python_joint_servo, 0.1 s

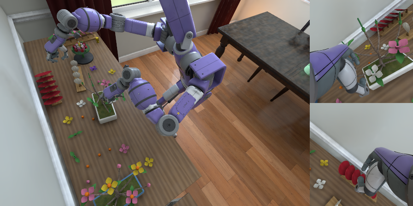R joints 124 37 -69 61 75 -71 8, 712 -234 293, 5 1 -100, 96 26 5, 9, tips 17 30 106, 17 65 108, 6 43 74, -10 40 66. L joints 102 31 -66 118 45 -96 72, 518 26 184, 0 -8 -100, -100 6 -1, 26, tips 16 -19 107, 16 -76 107, 7 -43 74, -10 -40 66. Torso joints 362. Base. Camera 594 556 923, -32 -46 -83, -90 43 11
right.servo_j([2.156, 0.640, -1.199, 1.065, 1.306, -1.240, 0.137])
right.gripper.move(0.009)
right.move_thumb(0.017, 0.030, 0.106)
right.move_index(0.017, 0.065, 0.108)
right.move_middle(0.006, 0.043, 0.074)
right.move_ring(-0.010, 0.040, 0.066)
left.servo_j([1.777, 0.534, -1.145, 2.055, 0.792, -1.670, 1.257])
left.gripper.move(0.026)
left.move_thumb(0.016, -0.019, 0.107)
left.move_index(0.016, -0.076, 0.107)
left.move_middle(0.007, -0.043, 0.074)
left.move_ring(-0.010, -0.040, 0.066)
torso.move(0.362)
base.move(0.000, 0.000, 0.000)

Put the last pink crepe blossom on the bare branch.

right.servo_j([2.158, 0.640, -1.199, 1.064, 1.306, -1.241, 0.137])
right.move_index(0.017, 0.064, 0.108)
right.move_ring(-0.010, 0.040, 0.065)
left.servo_j([1.766, 0.695, -1.076, 2.093, 0.904, -1.563, 1.051])
left.move_thumb(0.016, -0.018, 0.107)
left.move_index(0.016, -0.076, 0.108)
left.move_middle(0.007, -0.043, 0.075)
